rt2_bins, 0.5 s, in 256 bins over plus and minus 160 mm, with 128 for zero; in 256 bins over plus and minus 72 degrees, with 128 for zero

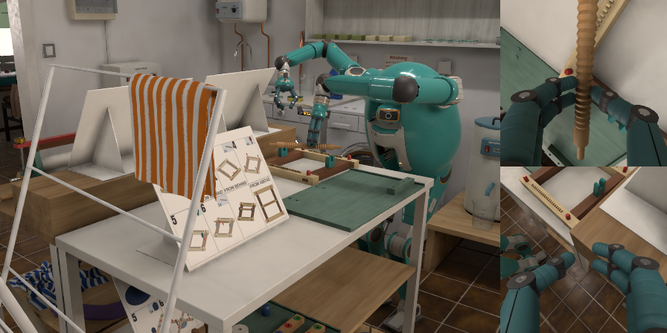R 364 -379 193, 33 57 -75, 87 -50 0, 20, tips 0 -19 145, 12 18 146, -12 18 146. L 574 30 130, 38 16 -91, -66 -64 -39, 15, tips 0 16 144, 12 -15 146, -12 -16 146. Base. Camera 1800 1362 577, -55 -78 -29, -82 58 0

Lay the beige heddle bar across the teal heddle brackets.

0 128 128 128 128 128 128 214 128 128 128 128 128 128 128 128 128 84 79 117 140 114 78 255 128 129 129 128 128 128 128 129 127 128 128 128
